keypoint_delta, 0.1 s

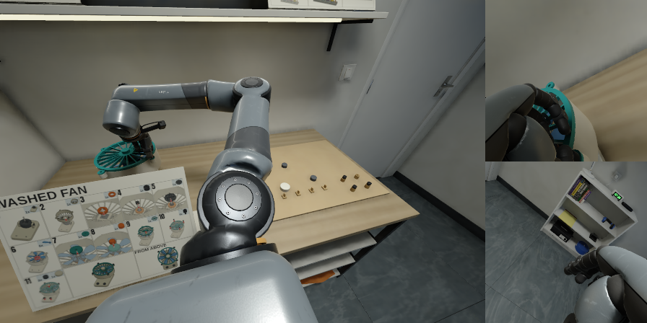R 438 287 -251, -1 100 0, 97 1 25, 96, tips 17 -13 122, 29 106 123, 6 107 125, -18 107 121. L -358 373 503, -1 100 4, 51 3 -86, 5, tips 18 -32 103, 25 -63 109, 6 -44 74, -13 -40 66. Base. Head 76 40. Camera 552, 0 63 77, 100 0 0

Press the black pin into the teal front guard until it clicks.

R498498504500501499500500499t500500500i500500500r500500500 L499512504504500494498499505t498507507i500498500m500500499r500500501 B500500500
